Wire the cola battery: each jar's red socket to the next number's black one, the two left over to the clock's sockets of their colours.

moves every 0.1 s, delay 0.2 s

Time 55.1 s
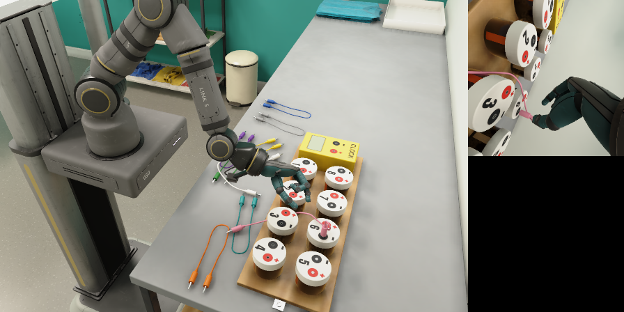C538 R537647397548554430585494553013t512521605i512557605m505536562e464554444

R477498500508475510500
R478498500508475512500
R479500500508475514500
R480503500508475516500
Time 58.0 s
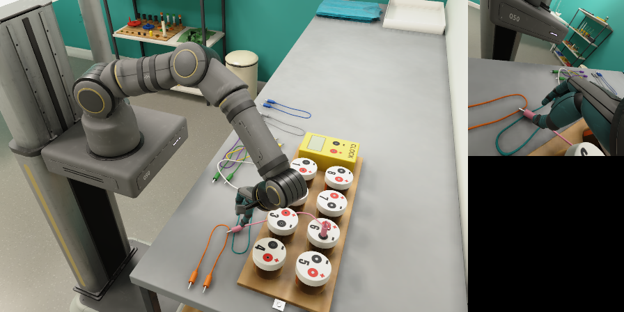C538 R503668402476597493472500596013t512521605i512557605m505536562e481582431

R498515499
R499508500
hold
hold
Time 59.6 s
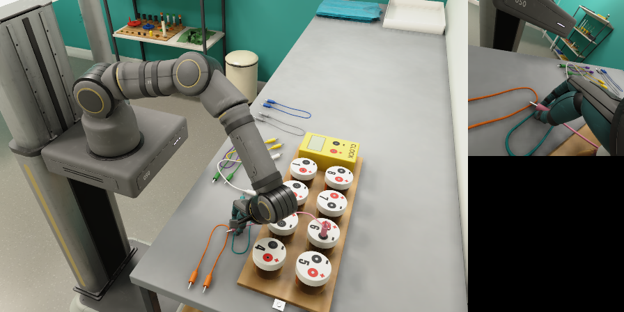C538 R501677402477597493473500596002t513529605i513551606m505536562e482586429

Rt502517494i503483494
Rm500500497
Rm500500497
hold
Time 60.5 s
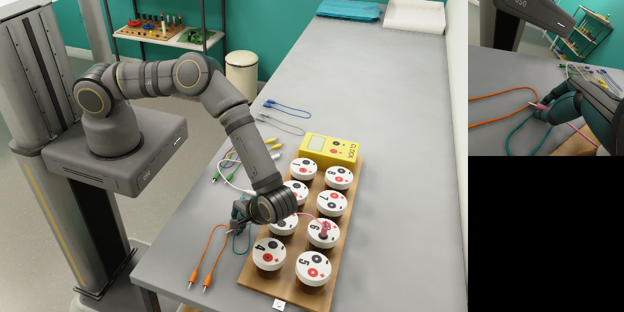C538 R501677402477597493473500596000t512530604i515549606m505536556e482587429

R505481506
R505485505m500501499
hold
R501497501501501500500
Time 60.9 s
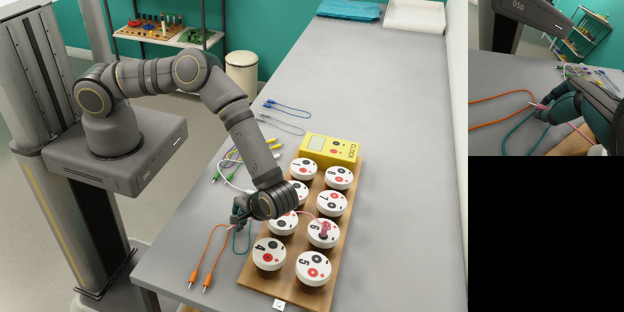C538 R502673402477597493474500597000t512530604i515549606m505536554e481584430

hold
R500499500
hold
R502495502500500499500
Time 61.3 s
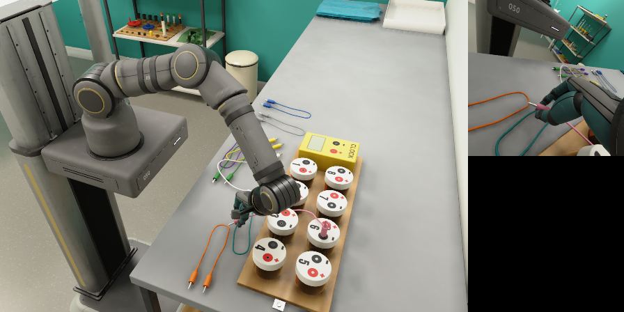C538 R503671403478597494475500597000t512530604i515549606m505537553e481583431

R509484510500502497500
R516472518501504495500
R524463526502507493500
R527459528503509490500
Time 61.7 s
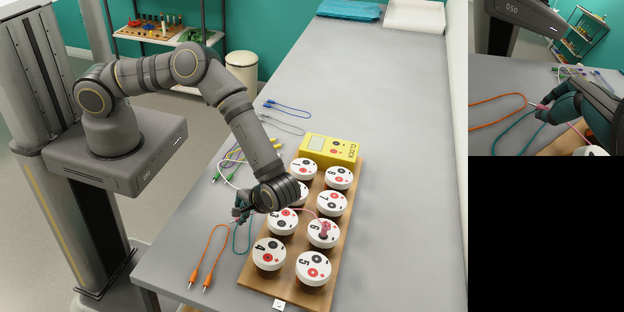C538 R504669405479598495476500597000t512530604i515549606m505537553e481582431

R529458525503512487500
R528457518503514484500
R527458508502517480500
R525458501502520477500
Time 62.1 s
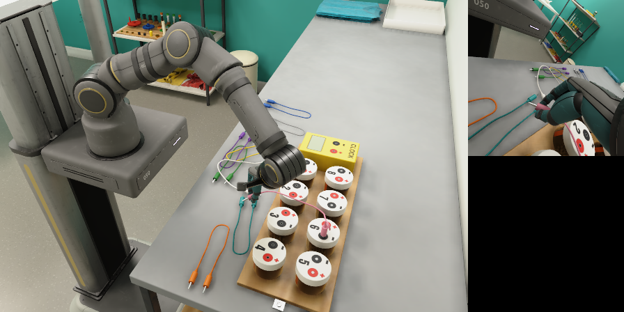C538 R513657413489599498485500599000t512530604i515549606m505537553e478573435

R524459495500523474500
R523460491499524473500
R523462486497524472500
R522467480496524472500
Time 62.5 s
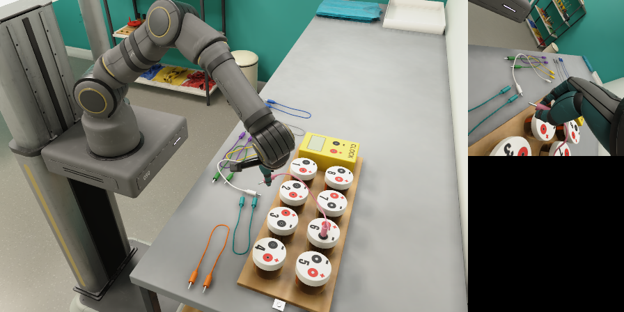C538 R521644413513599499506501600000t512530604i515549606m505537553e470562437

R520475471494524473500
R518483461492524474500
R516492450491523475500
R515499442489523476500
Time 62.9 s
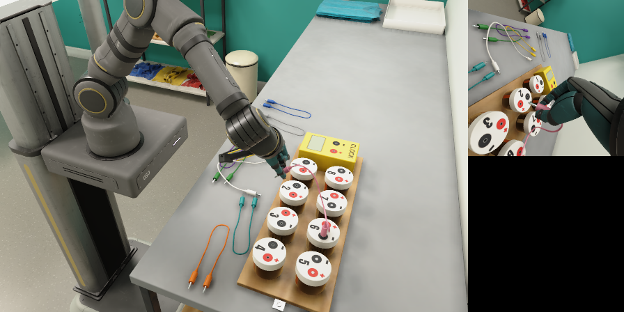C538 R529635407539591487531500595000t512530604i515549606m505537553e461553438

R514504437488523477500
R514506434486523478500
R514507433485523479500e513513486
R514509436484522480500
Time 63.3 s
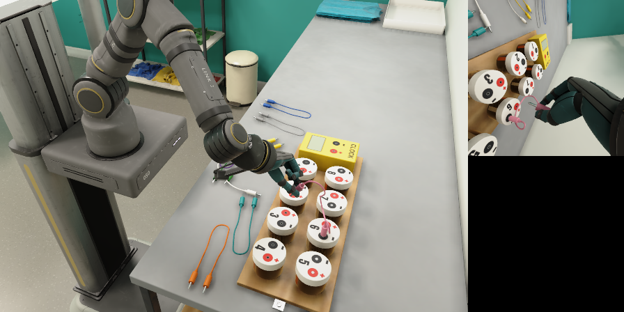C538 R534633389554577466553500585000t512530604i515549606m505537553e458552435

R513513442484520483500
R511518452486518486500
R508524465488514489500
R506529477491510492500
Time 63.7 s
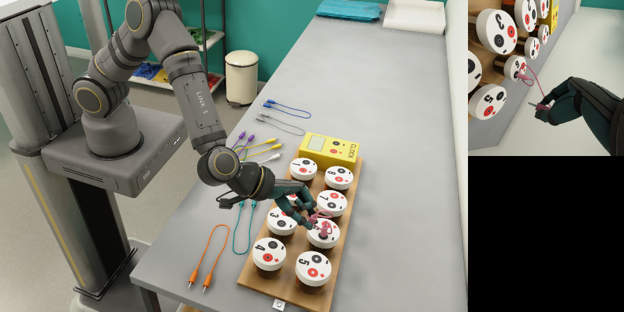C538 R538636369558558442571500571000t512530604i515549606m505537553e463556430

R504533487494506495500
R503534494496504497500
R501531497
R501525499498502498500
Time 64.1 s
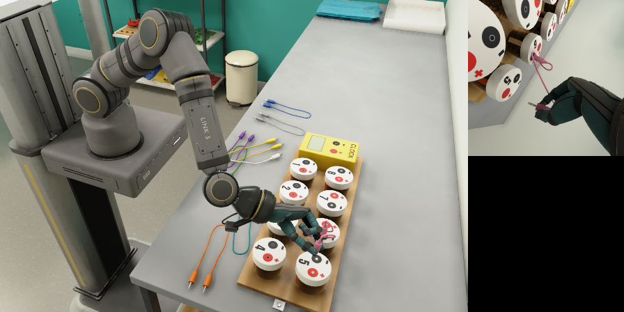C538 R539644361555548431578500563000t512530604i515549606m505537553e468563427

R501516500
R500508500
hold
hold
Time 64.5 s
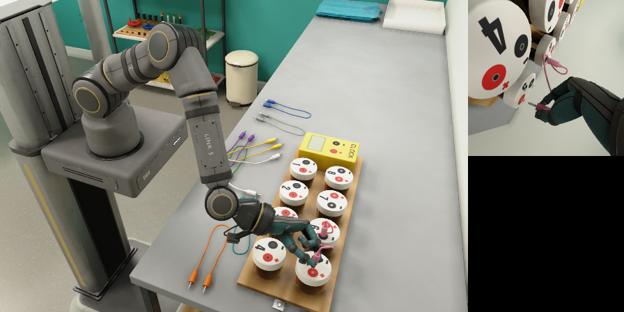C538 R540651361554545429579500561000t512530604i515549606m505537553e472569425

hold
R500501499502500497500
R499501498504500493500
R499502498505500490500
R499503498505500489500
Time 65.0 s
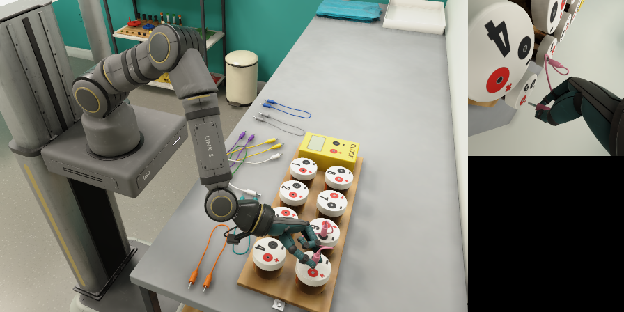C538 R540652361555545429579499561000t512530604i515549606m505537553e472570425

R499505498504500491500
R499506498
R500508499
R500508500
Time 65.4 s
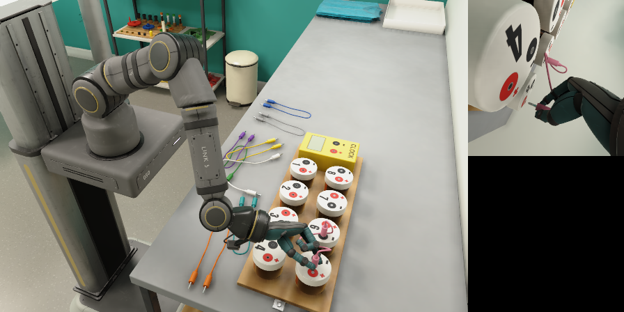C538 R540653360559542432579488561000t512530604i515549606m505537553e473573422

R500506500
Rt502510497i500489496m500501499
Rt503506498i500493497
Rt503508498i500492497
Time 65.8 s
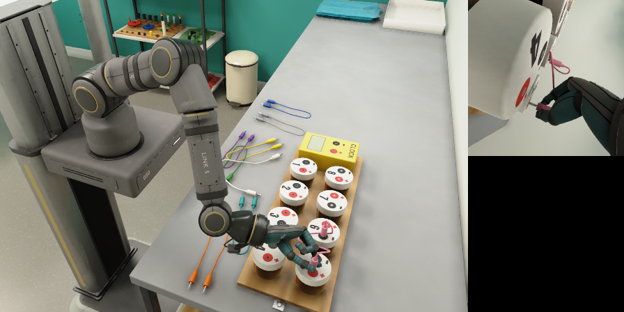C538 R540655360560542432578486561000t511531604i515548606m505537553e473575420

Rt503510497i501490497
Rt504512496i502489496
Rt504514495i503486495
R500497500t504515494i503485494
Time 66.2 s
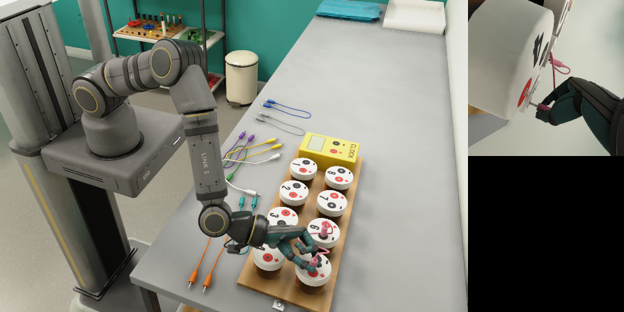C538 R539655360560542432578486560000t511531604i513548606m505538552e473575420

R500493500
R499492500t504514495
Rt501508498i499492497
hold
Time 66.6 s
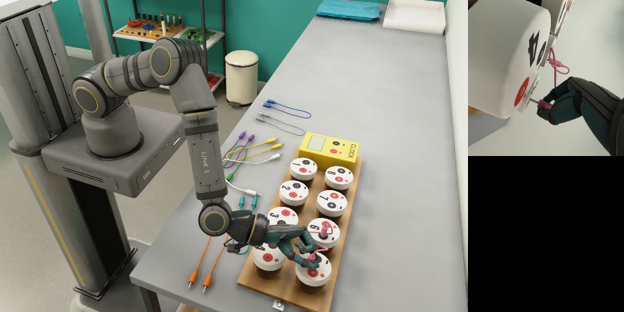C538 R539654360560542432578486560000t513536603i516543604m505538552e473574420

Rt502508497
Rt502510496i502491496
Ri502490496
R501500499499500499500t502510496
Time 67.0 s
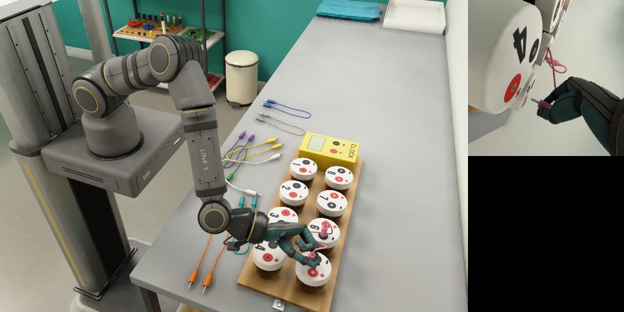C538 R539653360560542432578486561000t512535603i514544604m505538552e473573421

R504502496495500495500
R507504492491500491500t502511496i501489496
R507504492491500491500i501489495
hold
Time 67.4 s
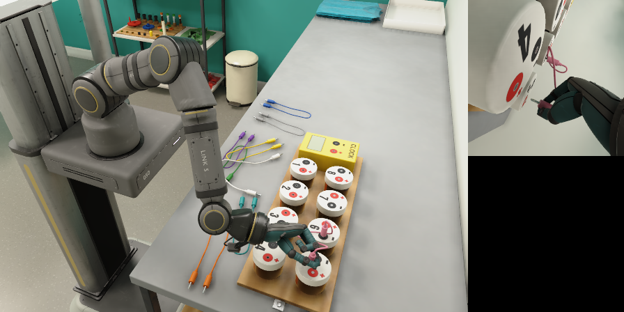C538 R540653360561539431578486561000t512536603i515544604m505538552e473574420

hold
hold
hold
R500502500
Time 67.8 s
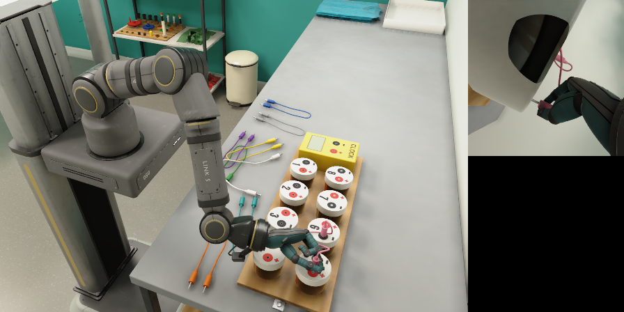C538 R541654358563530429577485562000t511535603i514543604m505538552e474578419

R499504500
R500506500
R500506500
R500504500
hold
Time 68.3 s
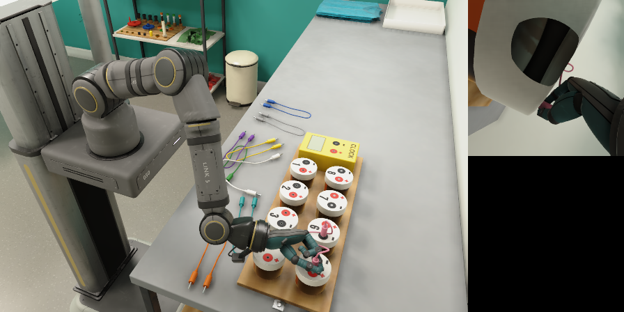C538 R541655358563530428577485562000t511535603i514543604m505538552e474579418

hold
hold
hold
R500502500t503514494i502487494
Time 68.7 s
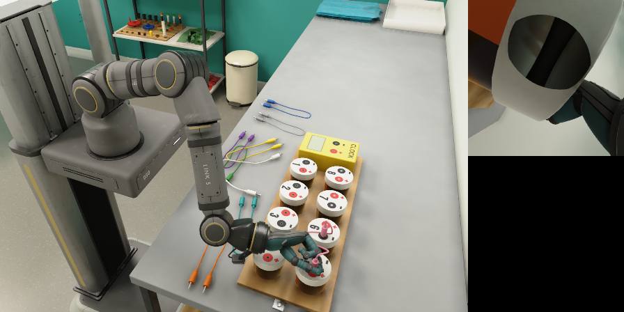C538 R541656358563530428577485562000t511535603i514543604m505538552e475580418

R500504500t504517492i503484492
R500506499
R499507499i499484491
R499507499i501484492
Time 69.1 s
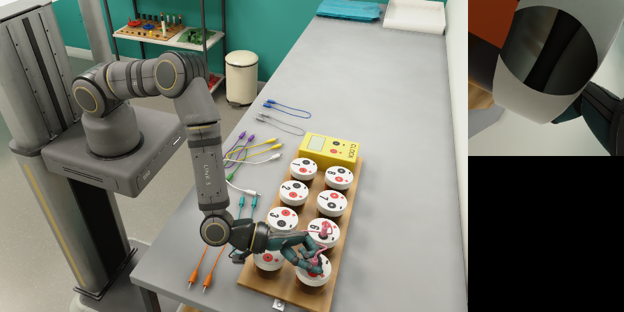C538 R542656358563530429577485562000t511538602i518543604m505538552e475580418

R499506500
Ri503485493
hold
hold
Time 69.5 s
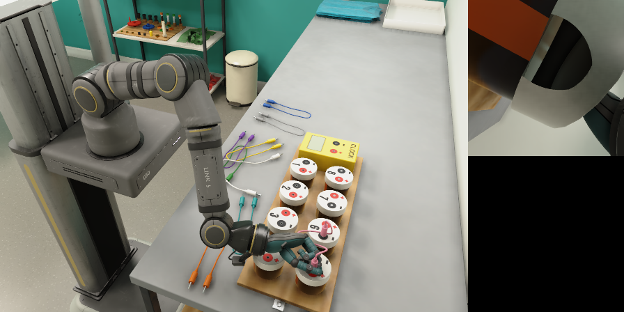C538 R541657358563530428577485562000t508538602i514543604m505538552e475581418

hold
Rt505511496i503488495
Rt502504499i501496499
Rt499499500i497501500
Rt499498500i494502500
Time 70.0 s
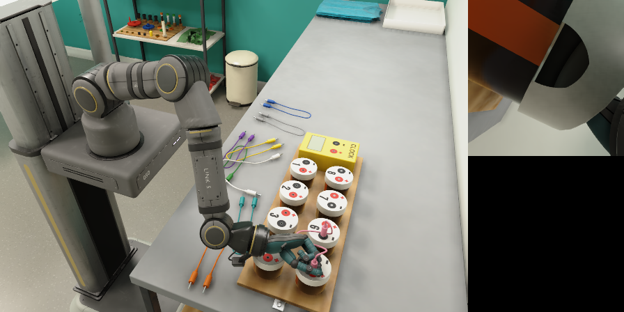C538 R541658358563530428577485562000t509538602i517543604m505538552e475582418

Rt500498500i497502500
Rt501498500i499502500
Rt502493501i499506500m500500501
Rt503491501i499507500m500497503
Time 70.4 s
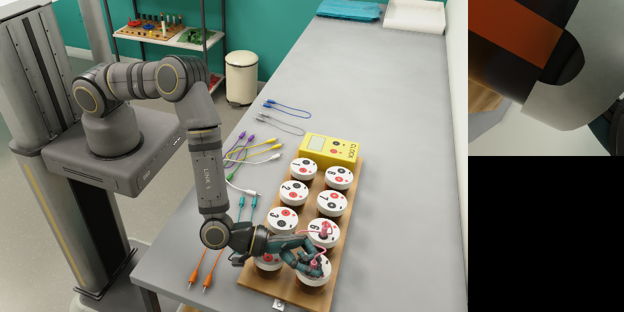C538 R541658358563530428577485562000t507536602i514545605m505538552e475582418

Rt503492502i499507501m500499504
Rt503494502m500500505
Rt502497501m500500504
R500499500501499502500i500501500m500500502
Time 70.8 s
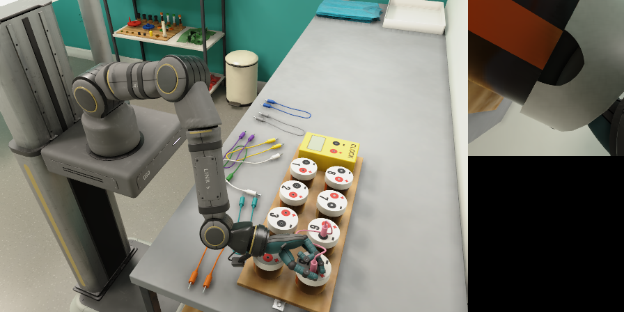C538 R541658358563530428577485562003t510528603i513552605m505536555e475582418

R499497501502499505500t501499500m500500502
R498494503504499509500m500500502
R497492504505499513500
R497491505506499515500m500500502
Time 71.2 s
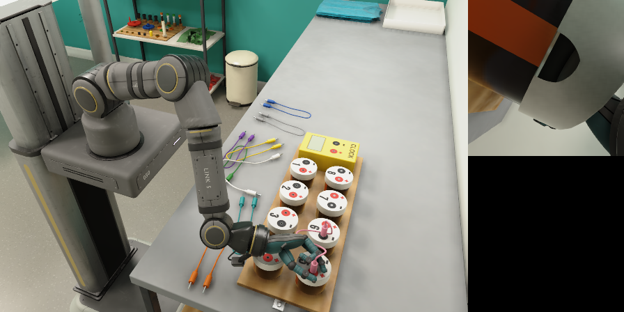C538 R541658358563532429577486562008t512525604i513554605m506537558e475581418

R497490505506499516500
R496491505505499516500m500500502
R496491504505499514500
R497494502503500510500
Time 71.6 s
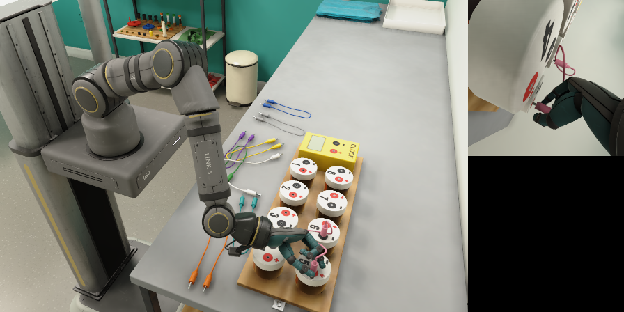C538 R540656360559544432578493562008t513524605i513554605m506537561e474575421

R499496501502500506500
hold
hold
hold
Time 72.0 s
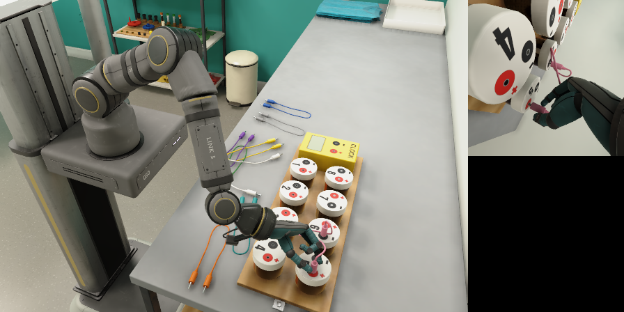C538 R539654361553554434578500563008t513524605i513554605m506537562e472570423

hold
Rt500497500i499503500
hold
Ri500502500
hold
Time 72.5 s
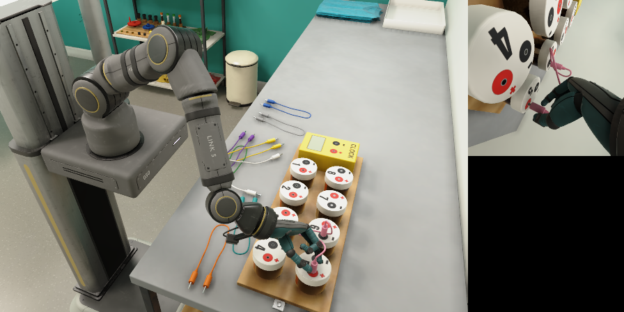C538 R539654361552554434578500563010t513523605i513556605m506537562e472570423

R499499501
R497498503
R494494507501500500500
R489489512501501501500
R481485520504502503500
R473482528507504505500
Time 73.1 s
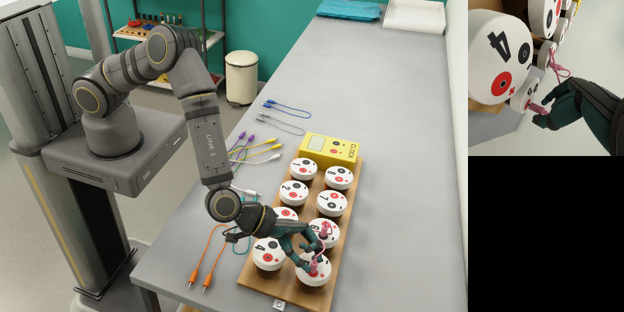C538 R539654362552554435578500563012t512521605i513557605m506537562e471569424

R465483535512506509500e473462524
R459486539516509512500
R460490541521512515500
R464492539525514517500
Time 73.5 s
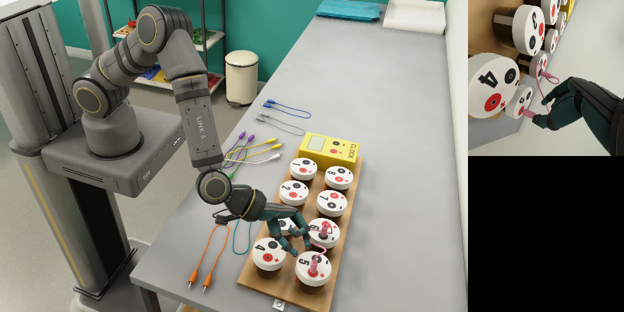C538 R532649369548560436580500560012t512521605i513557605m506537562e466560429

R472493536528515517500
R481493532530516517500
R488493528531516516500
R492494525532517515500
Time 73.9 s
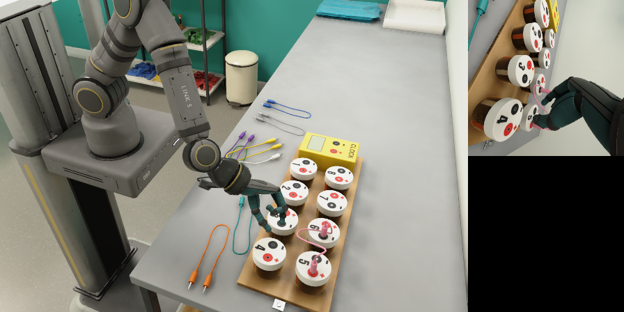C538 R520647382530580448587499549012t512521605i513557605m506537562e456550435

R494495523533517514500
R494498521534517513500
R494502520535517511500
R495506517535517510500
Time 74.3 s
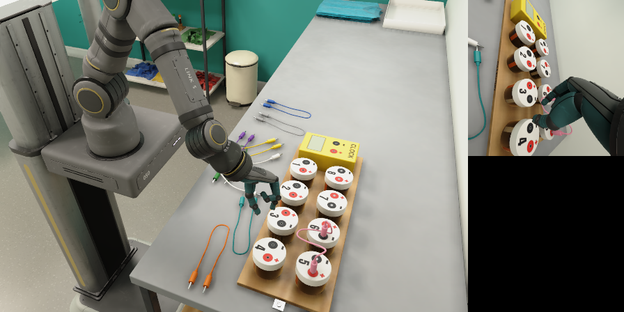C538 R517646392510596474594499534012t512521605i513557605m506537562e452547437

R495510516535517508500
R495512514536516506500
R495514513536516504500
R495515512536516503500
